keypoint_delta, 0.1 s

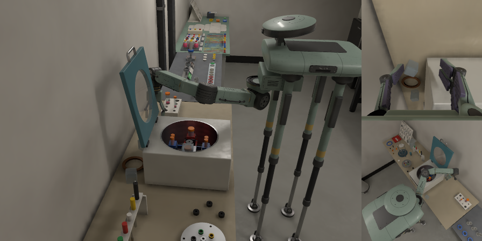R -154 878 1507, -2 97 -26, 99 -1 -13, 82. Base. Camera 1036, 0 52 86, 100 0 0

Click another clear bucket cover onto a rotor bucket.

R466521502495491474495493475 B500500500
